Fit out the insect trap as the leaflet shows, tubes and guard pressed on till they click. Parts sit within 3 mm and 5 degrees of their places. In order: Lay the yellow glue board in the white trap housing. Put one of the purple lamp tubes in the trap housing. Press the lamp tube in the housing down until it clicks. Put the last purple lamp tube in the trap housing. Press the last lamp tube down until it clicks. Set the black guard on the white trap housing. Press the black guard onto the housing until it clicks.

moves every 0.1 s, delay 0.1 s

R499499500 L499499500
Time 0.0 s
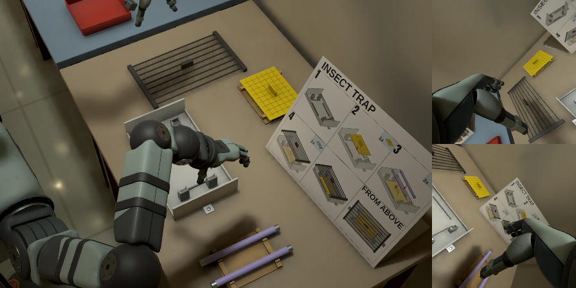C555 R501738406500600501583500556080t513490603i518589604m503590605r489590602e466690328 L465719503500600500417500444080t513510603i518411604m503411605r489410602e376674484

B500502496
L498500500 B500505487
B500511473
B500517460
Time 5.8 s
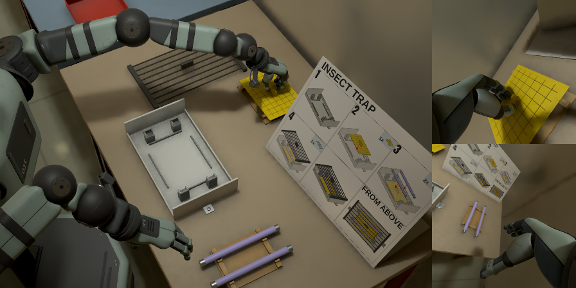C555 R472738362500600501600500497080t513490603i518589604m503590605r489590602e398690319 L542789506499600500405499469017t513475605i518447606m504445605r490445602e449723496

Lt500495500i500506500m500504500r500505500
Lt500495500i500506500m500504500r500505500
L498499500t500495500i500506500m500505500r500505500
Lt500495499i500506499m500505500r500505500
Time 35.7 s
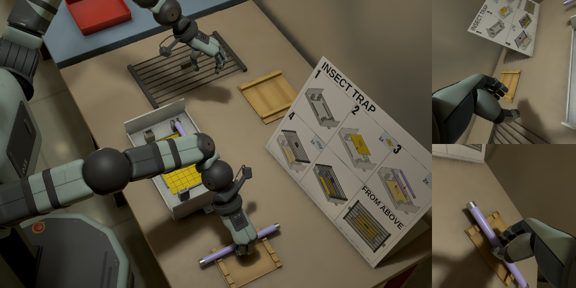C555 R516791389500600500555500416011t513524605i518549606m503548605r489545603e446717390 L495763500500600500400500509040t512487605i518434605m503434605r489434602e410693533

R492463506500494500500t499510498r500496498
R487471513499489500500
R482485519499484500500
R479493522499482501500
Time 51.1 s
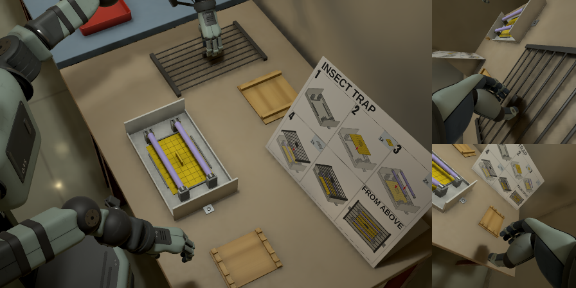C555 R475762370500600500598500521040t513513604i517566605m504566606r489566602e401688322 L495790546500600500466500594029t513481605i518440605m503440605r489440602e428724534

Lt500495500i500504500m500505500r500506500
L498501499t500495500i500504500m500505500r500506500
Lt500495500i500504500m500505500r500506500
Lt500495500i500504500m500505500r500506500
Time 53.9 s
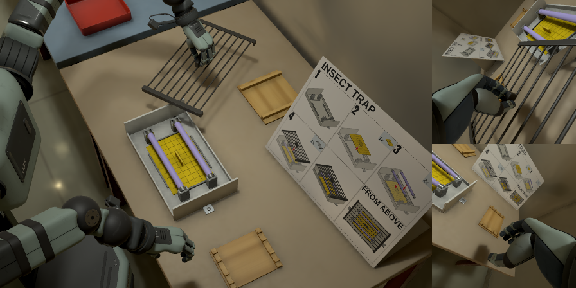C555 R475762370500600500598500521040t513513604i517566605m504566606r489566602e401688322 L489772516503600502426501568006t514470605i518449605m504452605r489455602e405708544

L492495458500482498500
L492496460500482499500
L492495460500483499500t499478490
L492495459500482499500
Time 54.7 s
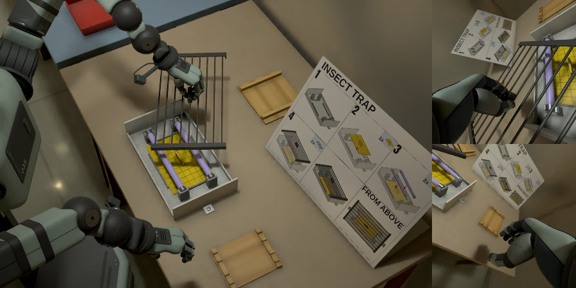C555 R475762369500600500598500521040t513513604i517566605m504566606r489566602e401688322 L483770481506600505403504522006t514470604i518449605m504452605r489455602e412695533

L493495459500481499500
L493495460500482499500
L492495460500482498500
L492496462500482498500t498479491
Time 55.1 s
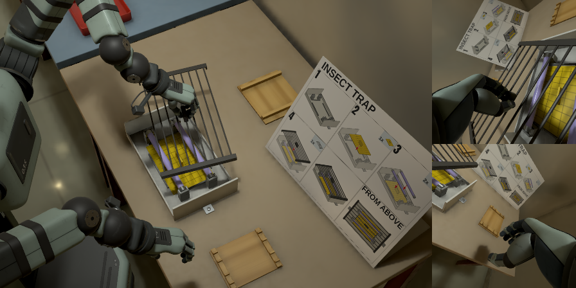C555 R475762369500600500598500521040t513513604i517566605m504566606r489566602e401688322 L480768464505600507400505496006t514470604i518449605m504452605r489455602e422683509

L493496465500483499500
L494498470500486499500
L495500476500489499500
L497506487500493499500
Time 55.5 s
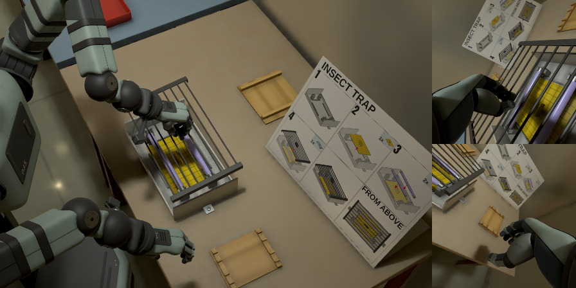C555 R475762369500600500598500521040t513513604i517566605m504566606r489566602e401688322 L477768450505599509404508474006t514470604i518449605m504452605r489455602e426679484

L498509496
L499507500
hold
L499499501
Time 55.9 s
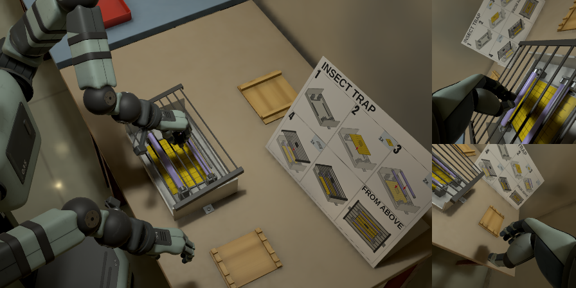C555 R475762369500600500598500521040t513513604i517566605m504566606r489566602e401688322 L476771447505599509405508470006t514470604i518449605m504452605r489455602e428680477

hold
hold
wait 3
L499499502
L499499503
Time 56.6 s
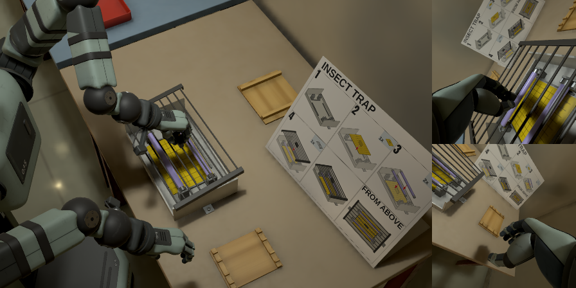C555 R475762369500600500598500521040t513513604i517566605m504566606r489566602e401688322 L476771447505599509405508470006t514470604i518449605m504452605r489455602e428680477

hold
hold
hold
L496503502500502501500
L495507503500504501500
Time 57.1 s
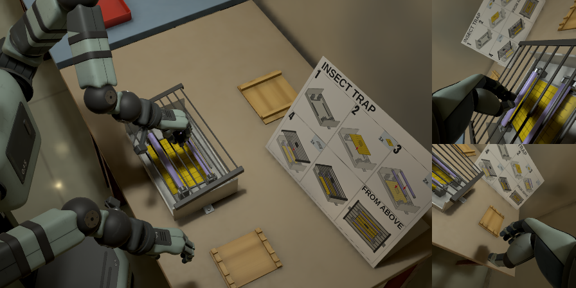C555 R475762369500600500598500521040t513513604i517566605m504566606r489566602e401688322 L476771448505599509405508470006t514470604i518449605m504452605r489455602e428680478

L496509503e508507505
L498509502e508507501
L499507501
L498505501
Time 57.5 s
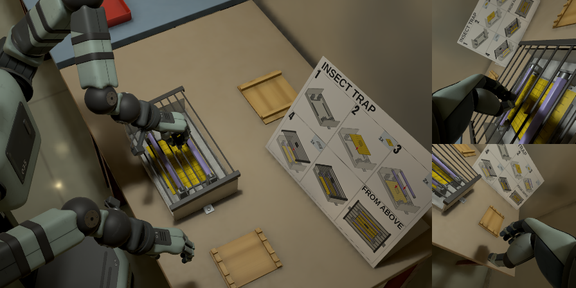C555 R475762369500600500598500521040t513513604i517566605m504566606r489566602e401688322 L475775449505599509404507473006t513470604i518449605m504452605r489455602e430682479

L497502503499500500500
L497501504498500499500
L498502504498500498500
L498503504498500499500
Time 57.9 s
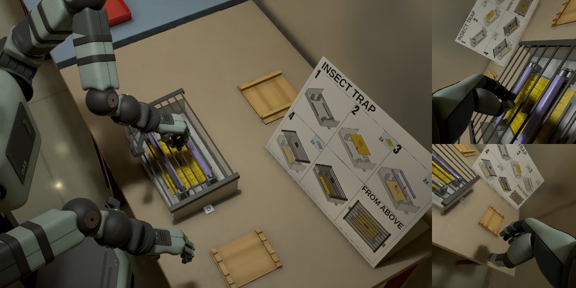C555 R475762369500600500598500521040t513513604i517566605m504566606r489566602e401688322 L475777449505600508404507473006t514470604i518449605m504452605r489455602e431683479

L498503504498500499500
L498503503497500499500
L500502503
L502501503499500501500
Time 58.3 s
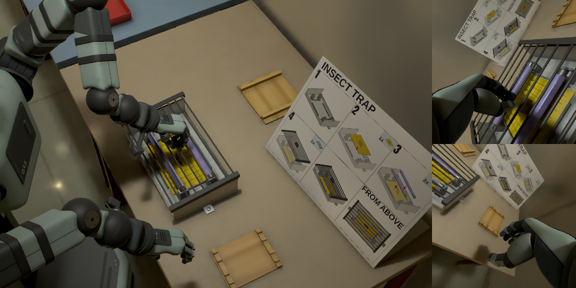C555 R475762369500600500598500521040t513513604i517566605m504566606r489566602e401688322 L475778449507600504404508473006t514470604i518449605m504452605r489455602e432684481

L503502503498500503500
L503503503498500504500
L501503502498500504500
L500503502498500503500
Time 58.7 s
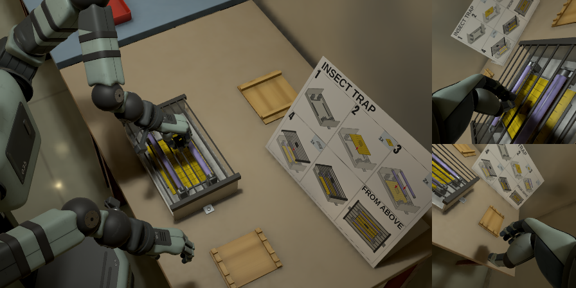C555 R475762369500600500598500521040t513513604i517566605m504566606r489566602e401688322 L476780450503600502404504473006t513470604i518450605m504452605r489455602e433685484

L499502502498500502500t497479491r501504498
hold
hold
hold
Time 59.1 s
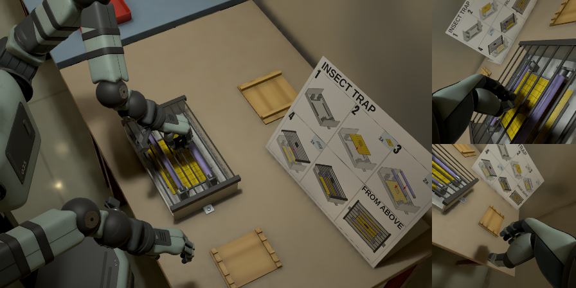C555 R475762369500600500598500521040t513513604i517566605m504566606r489566602e401688322 L476780450500600499404500473006t514470604i518450605m504452605r490455602e433686486

hold
Lt498489496i499506498m500503499r500502499
L498500501t501500500i500501500m500501500r500501500
Lt500501500i500499500m500499500r500499500
hold
Lt499500500i500499500m500499500r500498500
Lt499501500i500499500m500498500
L500499500500498500500t499505500i500495500m500494500r500495500
L501497498500497500500t499508500i500491500m500492500r500491500
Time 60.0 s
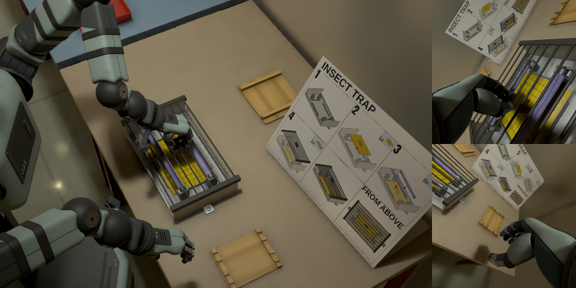C555 R475762369500600500598500521040t513513604i517566605m504566606r489566602e401688322 L476780450500600499404500473011t514472605i518447605m504450605r490453602e433686486

L500490497500496500500t499506499i500493500r500491500
L498484497500496500500i500497500r500492500
L494485498t500501500i500501500m499499500r500496500
L489490499i500502500
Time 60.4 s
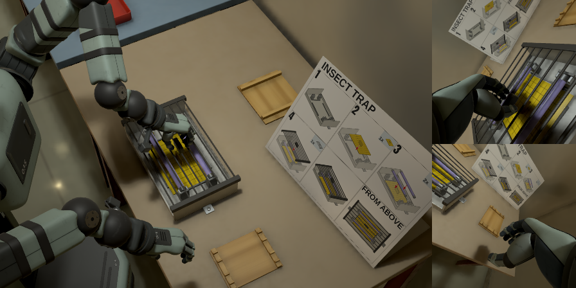C555 R475762369500600500598500521040t513513604i517566605m504566606r489566602e401688322 L476777449500600500405499468025t513479604i518440605m504443605r490444602e432684484

L488497499i500502500
L489502499
L493506499
L497509500
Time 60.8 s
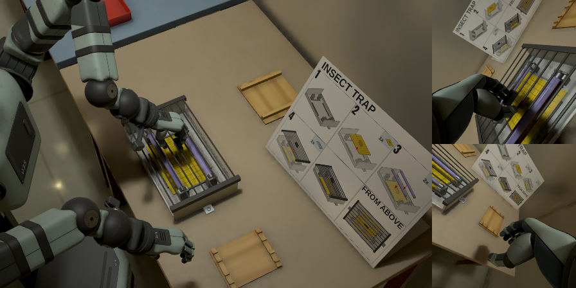C555 R475762369500600500598500521040t513513604i517566605m504566606r489566602e401688322 L472775448500600500405499468024t513479605i518442605m503442605r490442602e430682483

L497513500
L497516500
L497520500
L497522500i500500502m501499502
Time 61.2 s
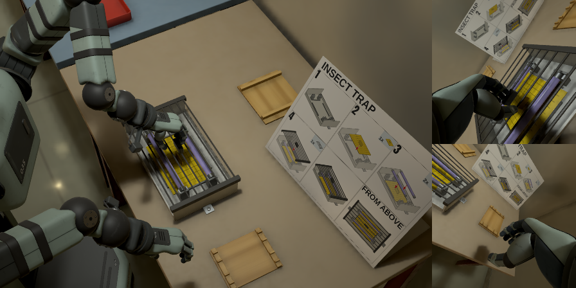C555 R474762369500600500598500521040t513513604i517566605m504566606r489566602e401688322 L472776448503600500406502467024t513479605i518443604m503443604r490442602e430682482

L496521500
L501501501500500500500t500501500i500497503m501496503r500499500
Lm501495503
Li499496502m500495502
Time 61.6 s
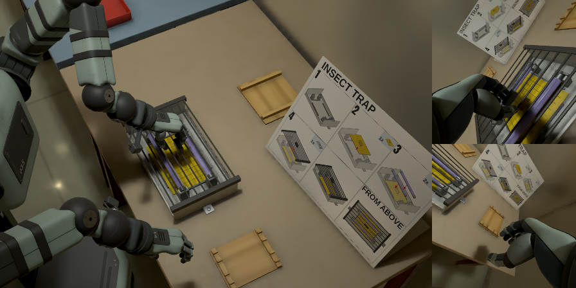C555 R475762369500600500598500521040t513513604i517566605m504566606r489566602e402688322 L472776448505600500406504467023t513479605i518444605m504444605r490442602e430682481

R498498501 Li500497500m500497501
hold
L499503501m500498500
L499502501m499498500
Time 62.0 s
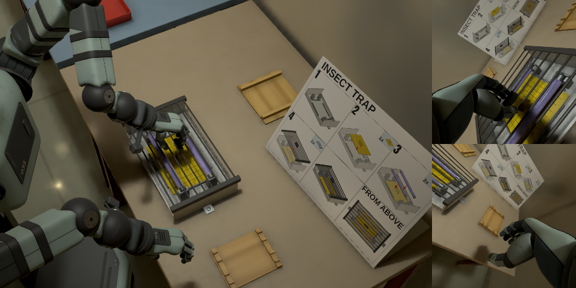C555 R475762369500600500598500521040t513513604i517566605m504566606r489566602e401688322 L473776448505600500406505467026t513480605i517442606m504441606r490441602e430682481

L499500501i500498500
hold
L499499501
L499498501
L503498502499500503500m500500501
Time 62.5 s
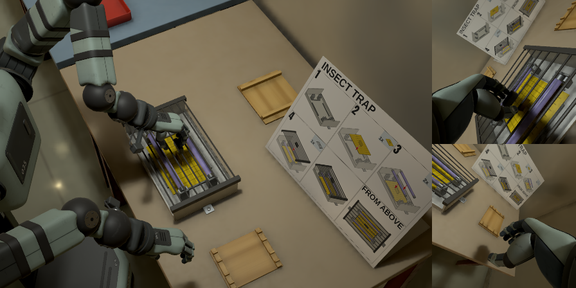C555 R475762369500600500598500521040t513513604i517566605m504566606r489566602e401688322 L473776448504600500406504467027t513480605i518441606m503440605r490441602e430682481

L507499503499501506500i500501500m500501500
L509504503m500502500
L509508503
L505506502500500500500
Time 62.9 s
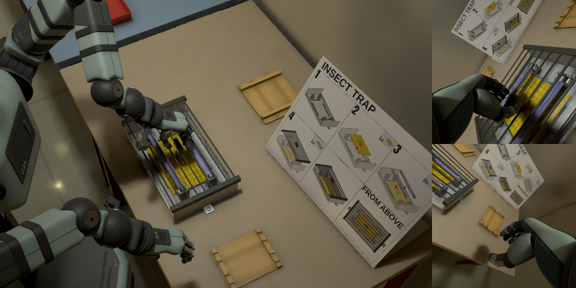C555 R475762369500600500598500521040t513513604i517566605m504566606r489566602e401688322 L475776448499600499405498468027t513480605i518441606m503441606r490441602e431683484

hold
hold
L499505501t500498500i500502500m500502500r500502500
L500510501t500494500i500506500m500506500r500505500
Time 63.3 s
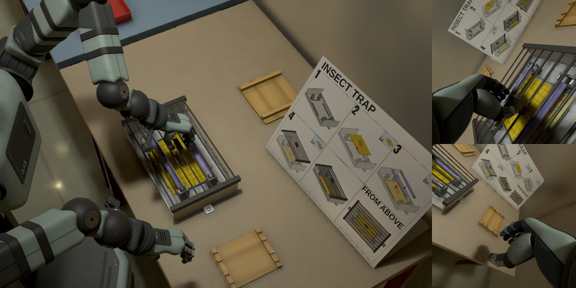C555 R475762369500600500598500521040t513513604i517566605m504566606r489566602e401688322 L477778449498600499405498468026t513480605i518441606m503442606r490441602e432684484

L500509501r500505500
L499504500t500495500i500506500m500506500r500505500
Lt500495500i500506500m500506500r500506500
Lt500495500i500506500m500506500r500505500
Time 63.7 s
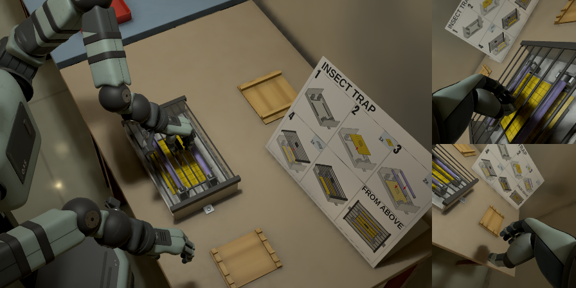C555 R475762369500600500598500521040t513513604i517566605m504566606r489566602e401688322 L477781449498600499405498468015t513475605i517447606m503447606r490446602e433686483

Lt500495500i500506500m500506500r500506500
Lt500500499i500502499m500506499r500506500
L500499501t500495499i500504499m501502499r500507500
L499497501t501490497i500506498m501502498
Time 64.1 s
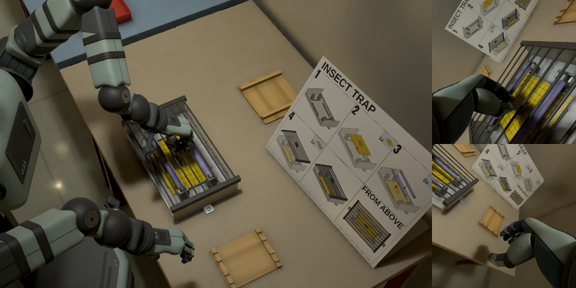C555 R475762369500600500598500521040t513513604i517566605m504566606r489566602e401688322 L477781449499600499405498468009t513473605i518451606m503453606r490453603e433686483

L499496501
L499496501t500489497r500503499
Lt500490497i499506498
Lr501504498
